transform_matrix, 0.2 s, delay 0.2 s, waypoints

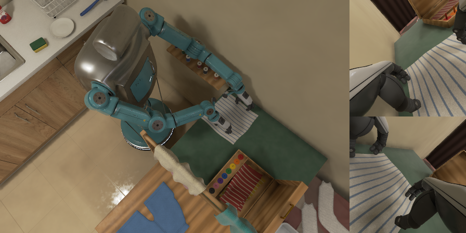R 609 4 837, 0 0 -100, 99 -12 0, 56, tips 15 12 124, 21 82 125, 4 82 125. L 674 183 839, 0 1 -100, -99 15 0, 55, tips 15 -12 124, 21 -82 125, 4 -82 125. Base. Camera 614 -485 2226, -19 30 -94, 91 42 -6
right matrix: 0.124 0.992 0.001 0.609 0.992 -0.124 0.002 0.004 0.002 0.000 -1.000 0.837; gripper: 0.056; thumb: 0.015 0.012 0.124; index: 0.021 0.082 0.125; middle: 0.004 0.082 0.125
left matrix: -0.153 -0.988 -0.004 0.674 -0.988 0.153 0.007 0.183 -0.006 0.004 -1.000 0.839; gripper: 0.055; thumb: 0.015 -0.012 0.124; index: 0.021 -0.082 0.125; middle: 0.004 -0.082 0.125
base: 0.000 0.000 0.000

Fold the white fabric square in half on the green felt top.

right matrix: 0.123 0.992 0.001 0.610 0.992 -0.123 0.003 0.004 0.003 0.000 -1.000 0.830; thumb: 0.015 0.011 0.124; middle: 0.004 0.083 0.125
left matrix: -0.152 -0.988 -0.004 0.673 -0.988 0.152 0.008 0.183 -0.007 0.005 -1.000 0.831; gripper: 0.056; thumb: 0.016 -0.011 0.124
